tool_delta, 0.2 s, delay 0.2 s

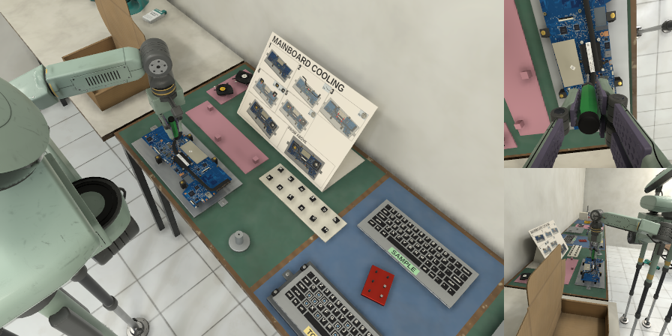R -229 825 746, 0 100 0, -85 0 -52, 20. Base. Camera 974, 0 81 59, 100 0 0

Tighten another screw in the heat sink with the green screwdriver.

R500499499500500389480 B500500500
